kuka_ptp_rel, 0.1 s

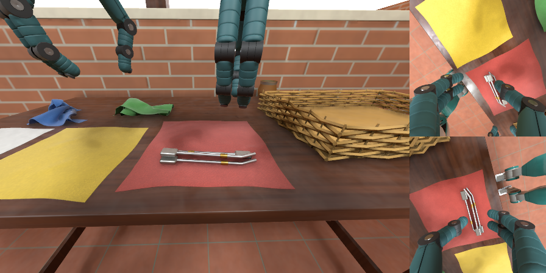R joints 105 47 -63 118 95 -98 -71, 386 -42 144, 1 0 -100, -97 24 -1, 34, tips 0 -26 145, 12 25 147, -12 25 147. L joints 105 67 -61 122 -78 97 48, 404 148 177, 1 0 -100, 84 -54 0, 55, tips 0 39 146, 12 -33 147, -12 -33 147. Torso joints 419. Base. Head 0 29. Camera 192 0 177, 88 0 -48, 0 -100 0

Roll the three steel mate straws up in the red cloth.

R: PTP_REL {A1 -0.82, A2 0.15, A3 -0.44, A4 0.80, A5 -0.92, A6 0.47, A7 -0.79}
R: GRIP(34.2)
R: SET_index({index_x 0.0, index_y -1.1, index_z 0.1})
L: PTP_REL {A1 -0.03, A2 -2.15, A3 -1.14, A4 0.47, A5 -1.33, A6 -0.64, A7 5.92}
L: GRIP(38.8)
L: SET_thumb({thumb_x 0.0, thumb_y -3.6, thumb_z 0.0})
L: SET_index({index_x 0.0, index_y -1.1, index_z 0.1})
L: SET_middle({middle_x 0.0, middle_y -1.0, middle_z 0.1})
